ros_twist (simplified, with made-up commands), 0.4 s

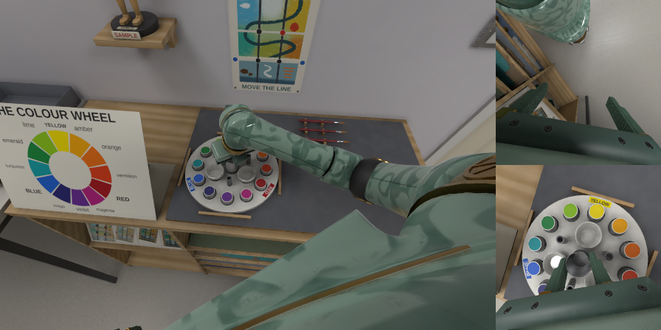R 473 -191 894, 34 -1 -94, -7 -100 -1, 40. L 223 275 705, 10 -2 -99, -16 99 -4, 110. Base. Head -30 55. Camera 108 -36 1427, 50 -29 -82, -50 -87 0

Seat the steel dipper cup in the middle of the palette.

right_twist: {linear: {x: 0.000, y: 0.000, z: -0.016}, angular: {x: 0.00, y: 0.00, z: 0.00}}
right_gripper: {position: 0.030}
left_twist: {linear: {x: 0.000, y: 0.000, z: 0.000}, angular: {x: 0.00, y: 0.00, z: 0.00}}
left_gripper: {position: 0.110}
cmd_vel: {linear: {x: 0.000, y: 0.000}, angular: {z: 0.000}}
head: {pan: 0.00, tilt: 0.00}
